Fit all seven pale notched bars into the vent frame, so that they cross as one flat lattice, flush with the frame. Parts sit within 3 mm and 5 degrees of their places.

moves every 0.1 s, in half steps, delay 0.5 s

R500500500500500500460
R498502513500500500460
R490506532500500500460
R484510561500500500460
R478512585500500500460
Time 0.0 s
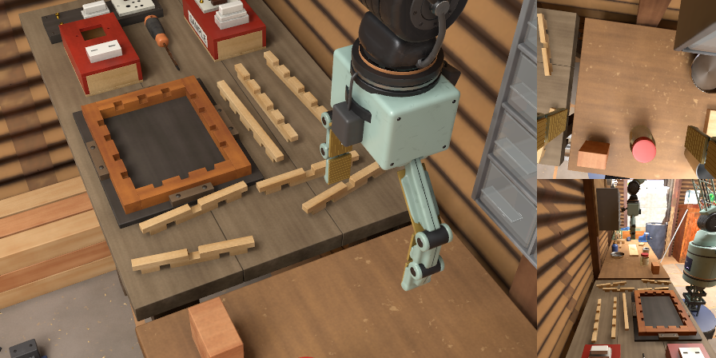C545 R529666401500600500543500410176e460494365

R476516602500502500460
R476518610500506500460
R477518612503514500460
R478518613503520500460
R483518612504526502460
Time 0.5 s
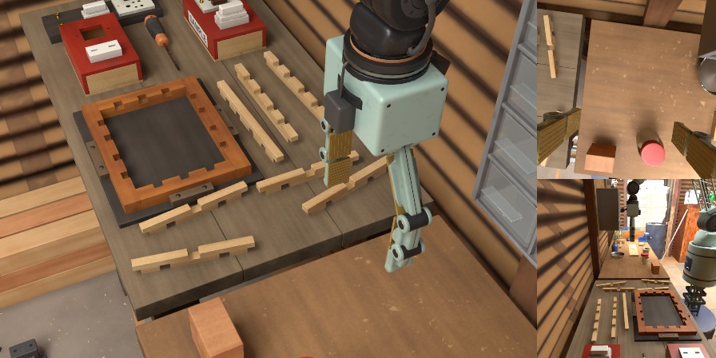C545 R527668410500600500543500410138e460495369

R485518615506530500460
R487518614506534500473
R487518614504536499500
R488518615504538499500
R488518615504538499500
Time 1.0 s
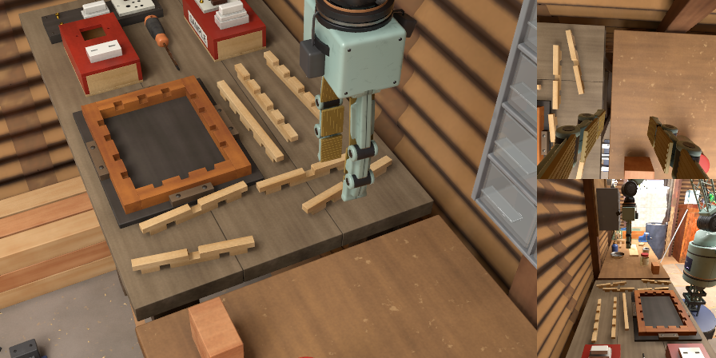C545 R521672438500600498533498406065e460500386

R488518615506540500500
R489518617506540500500
R490518614504538499500
R490518614504538499500
R488518615504538499500
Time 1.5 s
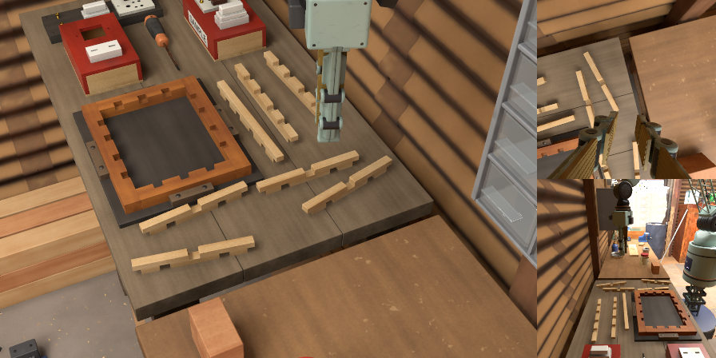C545 R517676468500600498502498400031e461509404

R490518614504538499500
R489518617504538499500
R491520616504540499500
R491518616504540499500
R491520616504538499500
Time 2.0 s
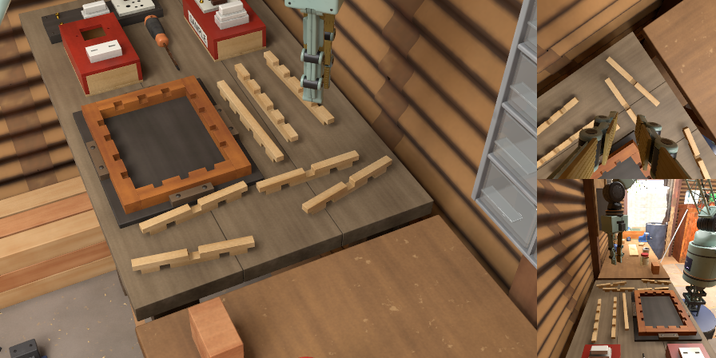C545 R514681497500600498468498405031e461521422

R491520616504538499500
R490520614506538498500
R490532608506538498500
R492550599506534498500
R496574575504524499500
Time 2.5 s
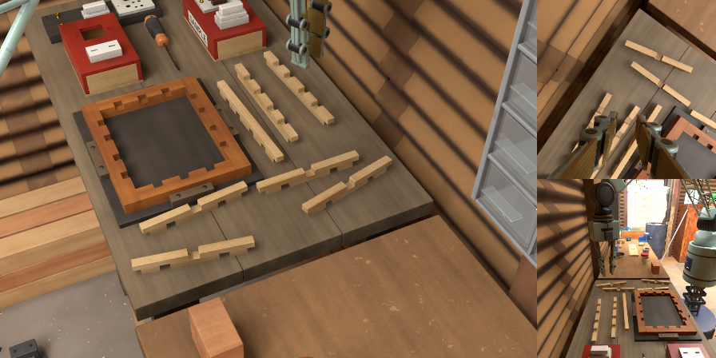C545 R511685527500600498437498422031e460538440

R498592544504514499500
R500596518
R502594506507502499500
R503574500
R503554497
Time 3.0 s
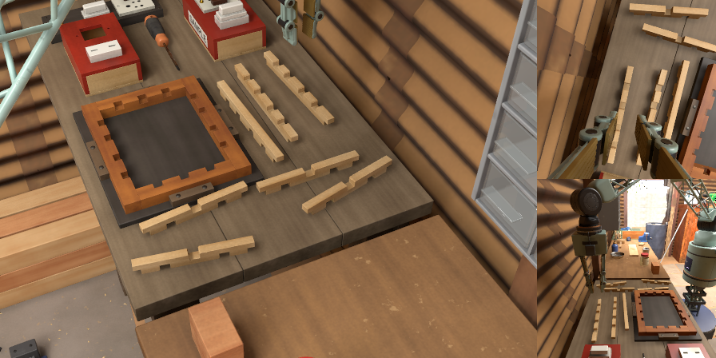C545 R508694554500600498416499446031e459560458

R503530497
R502514499502500499500
hold
hold
R502502499
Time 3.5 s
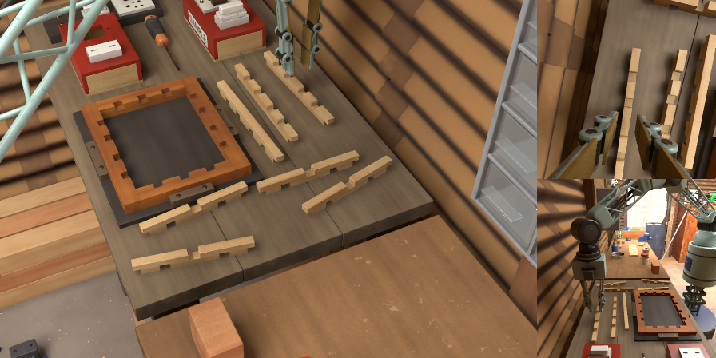C545 R508716558500600499414499450031e461576465

R499512498
R497522500
R497534500
R497538500
R500534500
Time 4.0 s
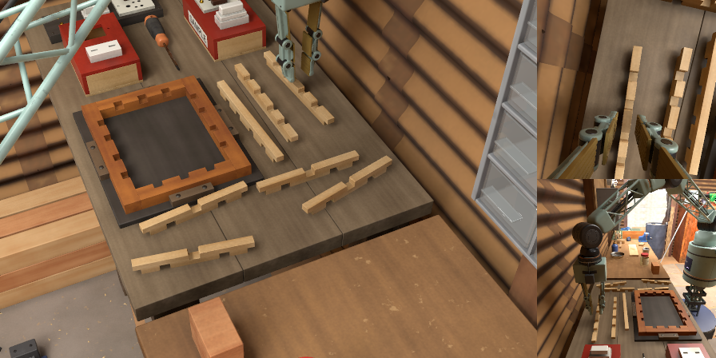C545 R508719558500600500414500450031e461577466

R500526500
hold
R500506500
hold
hold
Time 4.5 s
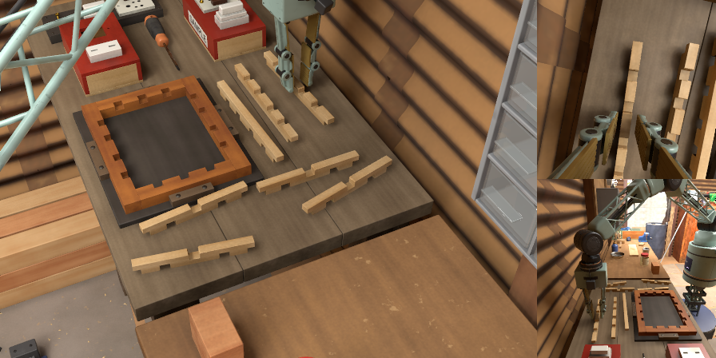C545 R507726558500600500414500450031e462580467

R500500500500500500469
hold
hold
hold
hold
hold
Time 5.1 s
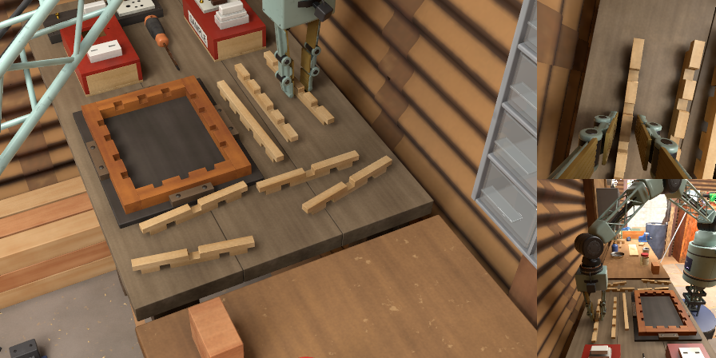C545 R508728558500600500414500450031e462582468

R500498500
R500482500
R499460498
R492434494
R481422487
R454434468498502501500
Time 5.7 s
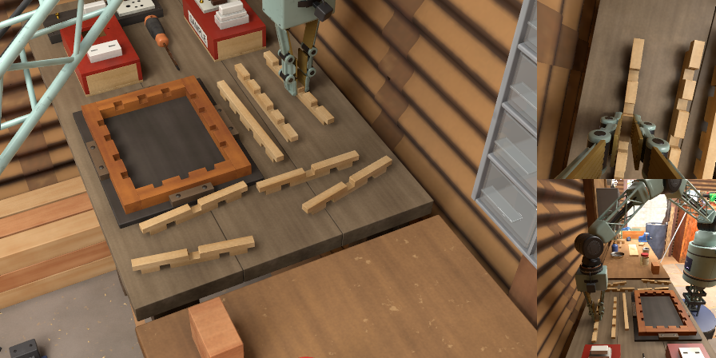C545 R508728558500600500414500450015e462582468

R432458451
R415482438497504500500
R413490435
R410498435
R411500436495502504500
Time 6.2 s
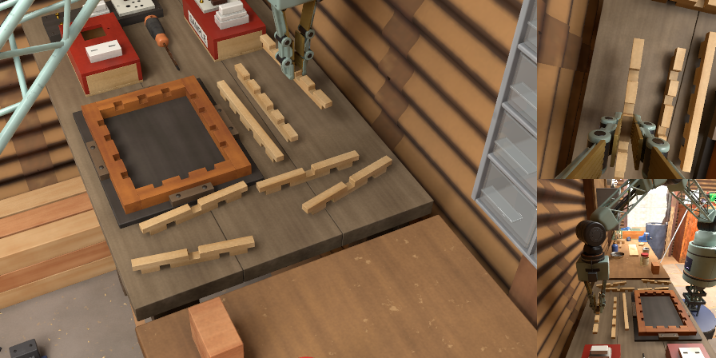C545 R505715556501600501414501450015e460573464

R410500435495504504500
R410500435
R412500433497502503500
R414500437497502503500
R424508444495504504500
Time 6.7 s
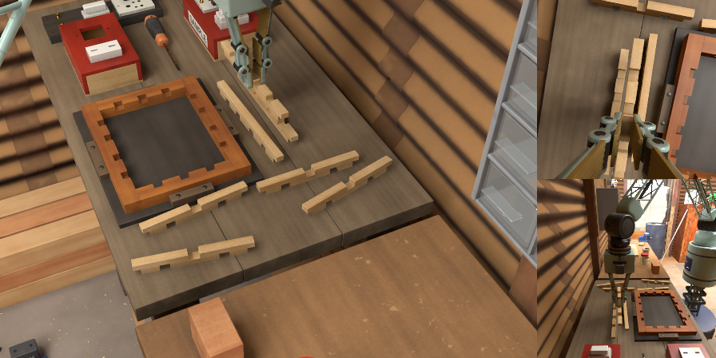C545 R483711540502600502412502452015e448551457

R438516455
R465524475
R487526490
R498526501
R501522502
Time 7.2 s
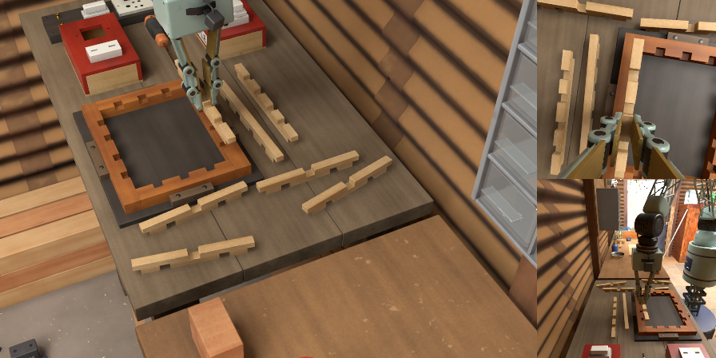C545 R461711523502600502411502454015e436537451

R500512500
hold
R500500500
hold
hold
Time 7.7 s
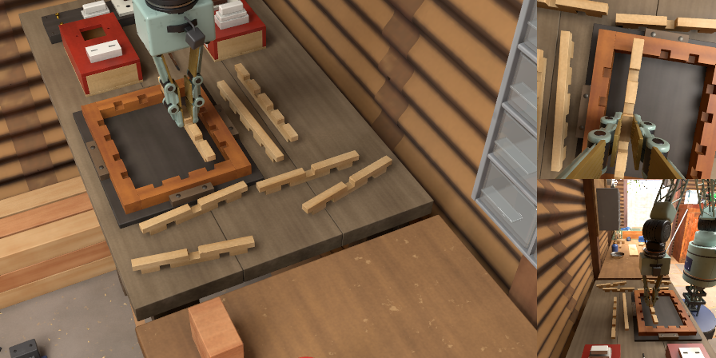C545 R454717519500600499411499455015e433537452

R500506500500502500500
R500514500502504499500
R500518500
R500516500
R501516502
R501518502
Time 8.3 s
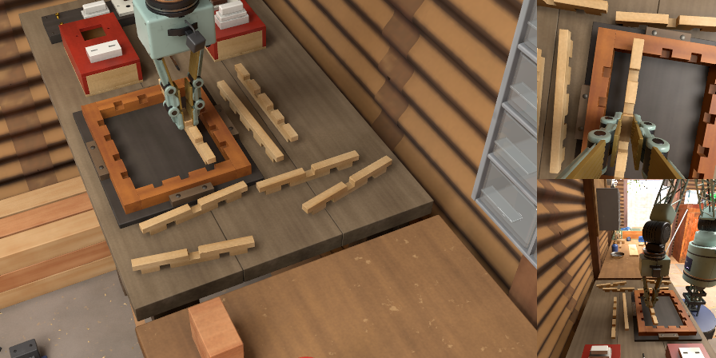C545 R454718519500600500411500455015e433538453

R500518500
R500516500
R499512498
R500504500
hold
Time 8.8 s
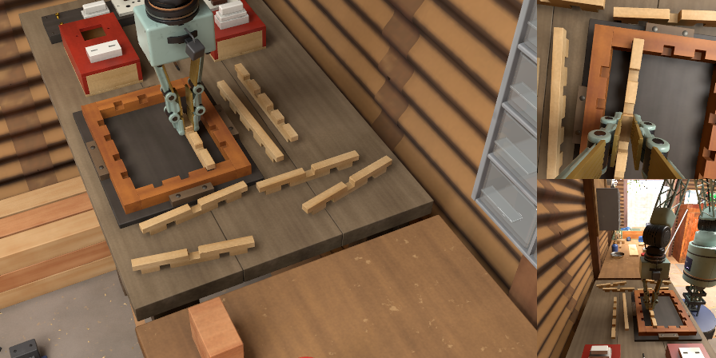C545 R454722519500600500410500457015e434541455

R500502500
R500502500500500500516
hold
hold
hold
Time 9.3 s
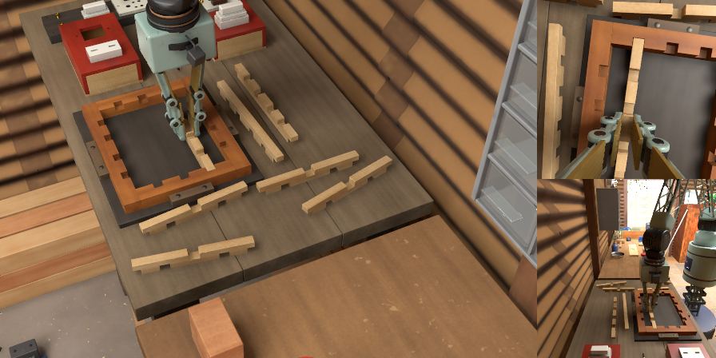C545 R454725519500600500410500456015e434543456

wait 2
R500496500
R500480500
R501460502
R513438510
R531432521
R558448540498498501500
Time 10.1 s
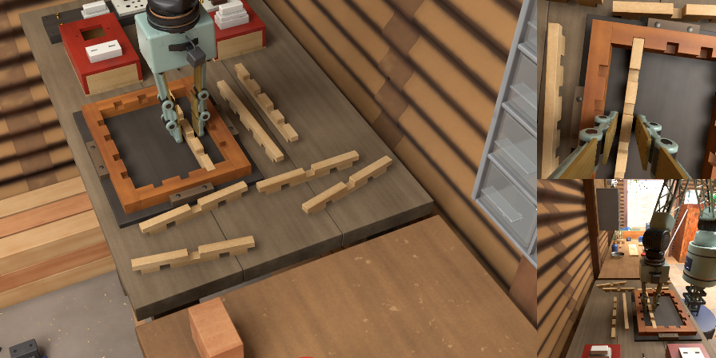C545 R454726519500600500410500456031e434543456

R576476556
R591496567498498501500
R593500565500498500500
R596502566
R591506564503498497500
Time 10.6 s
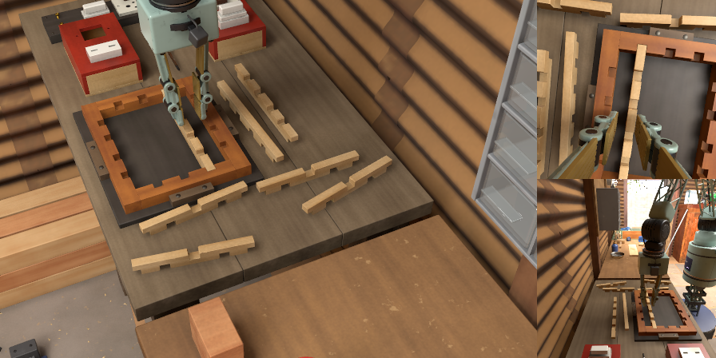C545 R457714521501600501410501456031e434537452

R576516556503498497500
R556528541
R532538522
R514536507
R502522499
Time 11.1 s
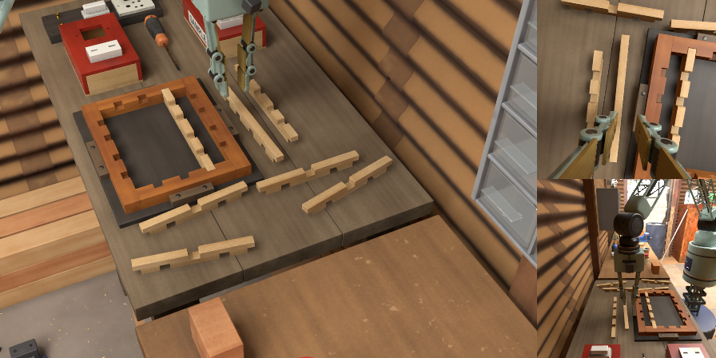C545 R479711536499600499411498455031e446548456

R500510500
hold
hold
R500512500
R500524500
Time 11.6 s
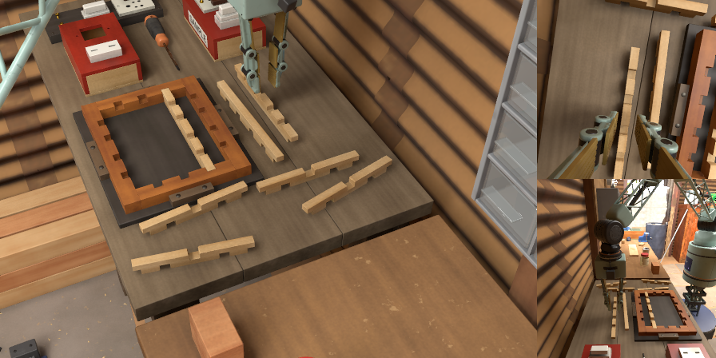C545 R491717545499600499411498454031e453561461

R500538500
R500540500
R500536500
R500528500
R500514500
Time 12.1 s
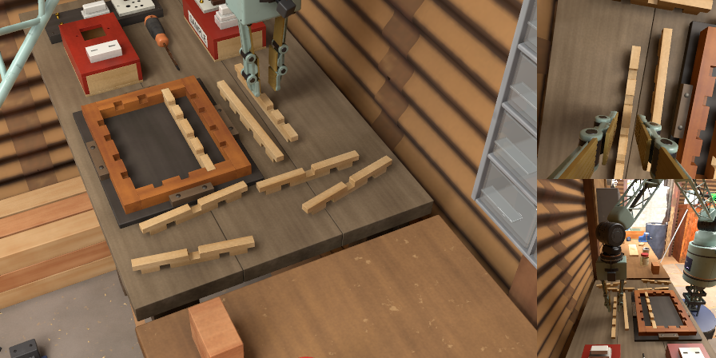C545 R491719545500600500411500454031e453561461

hold
hold
hold
R500500500500500500469
hold
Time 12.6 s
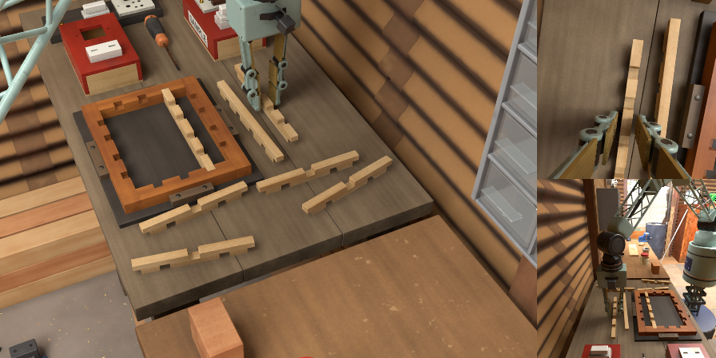C545 R491728545500600500411500454031e454566464

hold
hold
hold
hold
R500496500
R500478500
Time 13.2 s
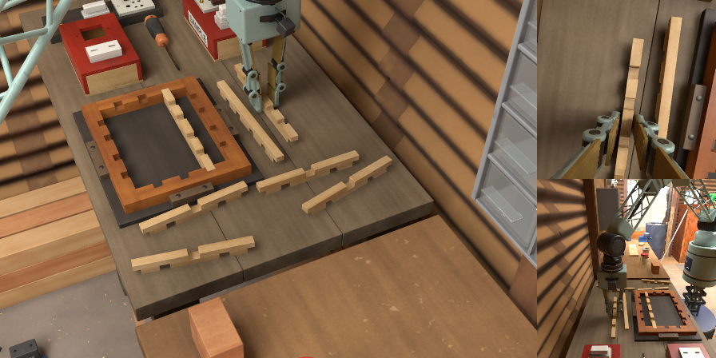C545 R491728545500600500411500454018e454567464

R499456498500498500500
R493428495500490500500
R484418490500476500500
R466434479498452501500
R451464471497428500500
R443490464497416500500
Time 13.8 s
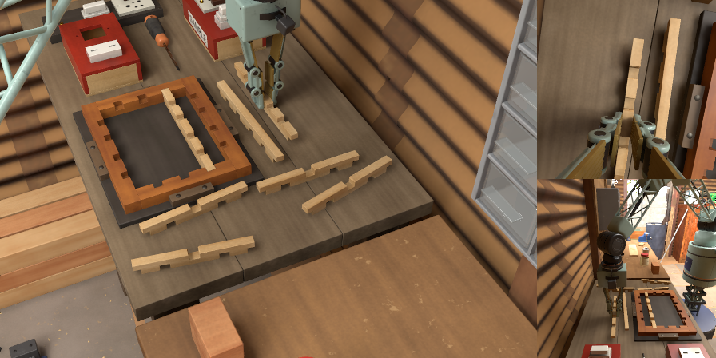C545 R491726545500600500411500454015e454566463

R442496463497414500500
R442500463497414503500
R443500464497416503500
R443500464497416503500
R443500464498414501500
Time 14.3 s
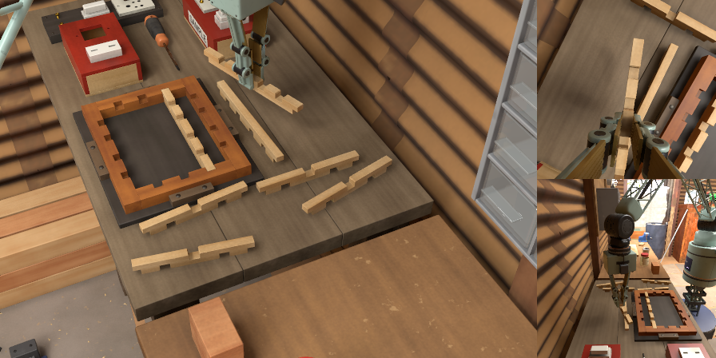C545 R483711540501600501437501423015e448551457

R443500464497414500500
R443500464497414500500
R442498466497414503500
R443498464497414503500
R445500463497416503500
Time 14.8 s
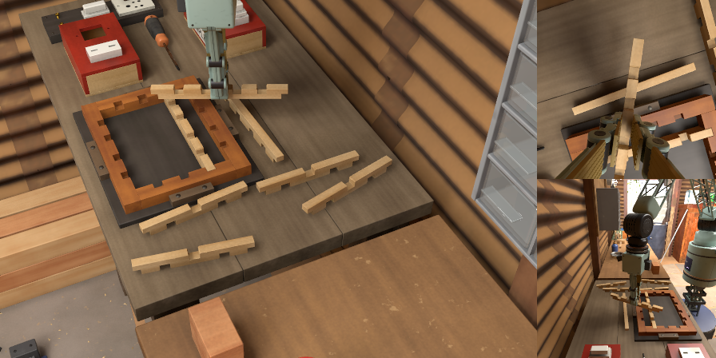C545 R468711531500600501509501400015e440542454

R442500463498416501500
R442500463498414501500
R442500463498414501500
R443498464498414501500
R445500466498416501500
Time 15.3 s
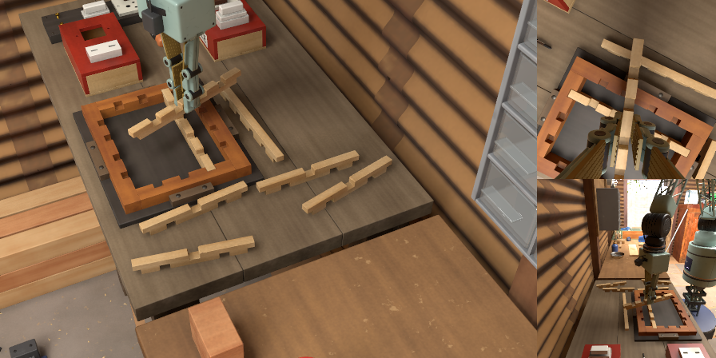C545 R454711522500600501576500435015e432535451

R450506469496426501500
R459512474496440501500
R477522485498464501500
R490528495
R500528500
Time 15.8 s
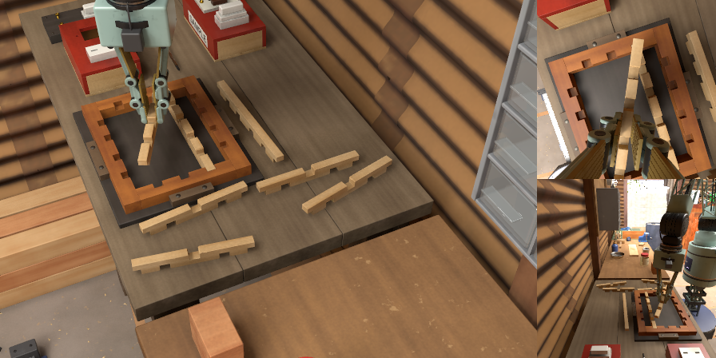C545 R439711512501600501600499507015e423529448

R500522500
R500512500500500500500
R500504500
hold
hold
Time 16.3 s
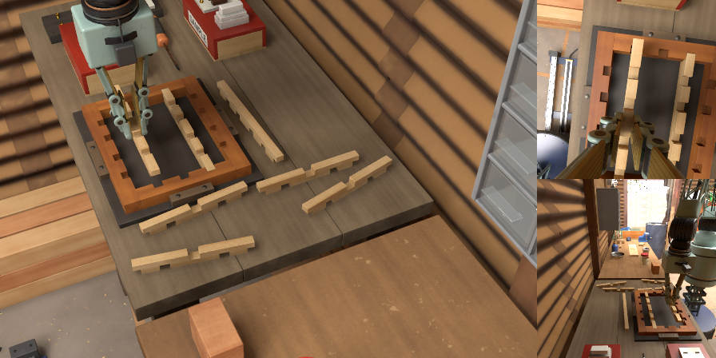C545 R432716508500600500591500542015e419529449

R501506502500498500500
R500514503
R500520503500498500500
R500518500
R500518500
R500518500
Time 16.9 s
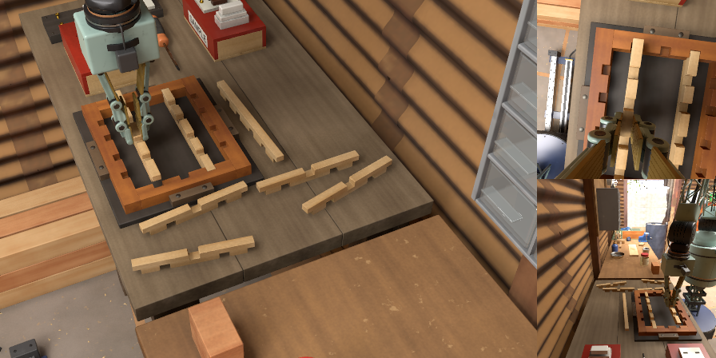C545 R432718508500600500591500542015e419531451

R500518500
R500516500
R500510500
hold
hold
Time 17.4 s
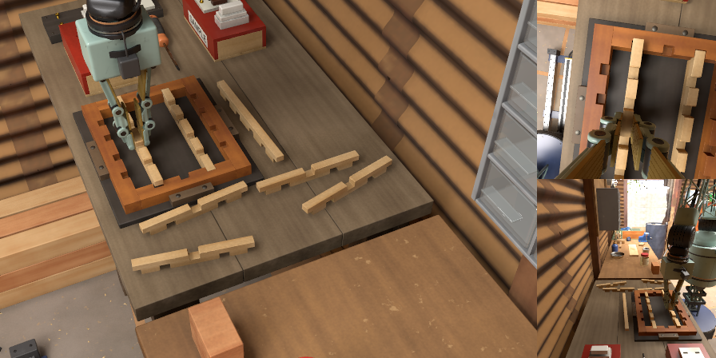C545 R432723508500600500590500544015e420534453

R500502500500500500516
hold
hold
hold
hold
R500500500
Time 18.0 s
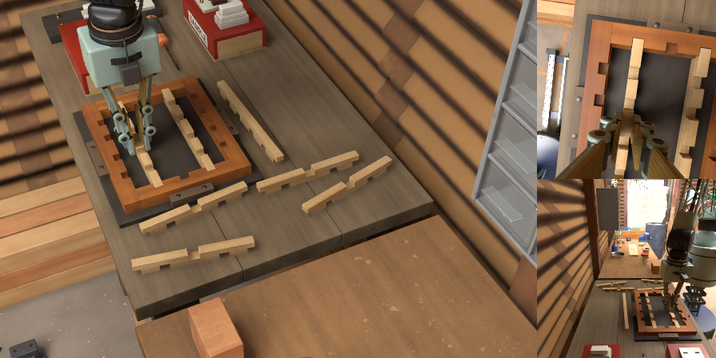C545 R432726508500600500590500544015e420536455

R500498500
R500482500
R500462497500502500500
R505438490500508500500
R512430477500518500500
R527446448498540501500
R539472422498560501500
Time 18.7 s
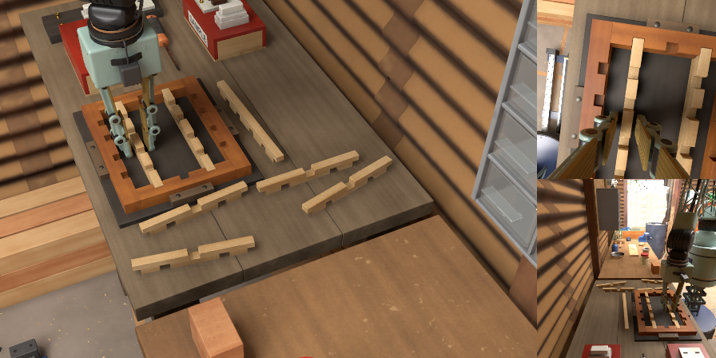C545 R432726508500600500590500544031e420537455

R548492409498572501500
R549498403498574501500
R550500402497576500500
R550500402497576500500
R549500403497576500500
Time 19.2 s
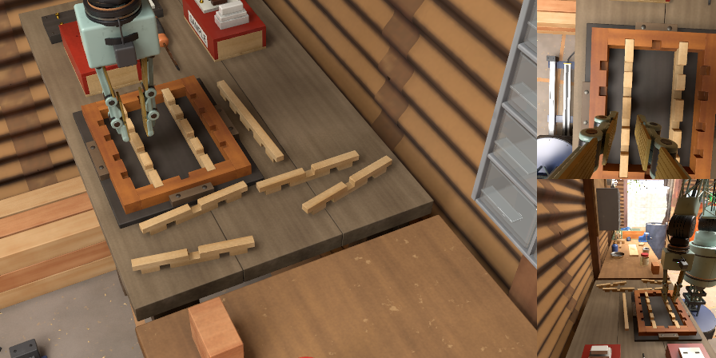C545 R434712503500600501595499530031e421526445

R549502403496576498500
R549500403494576500500
R547500404496574501500
R548502409497570500500
R542504417496564498500
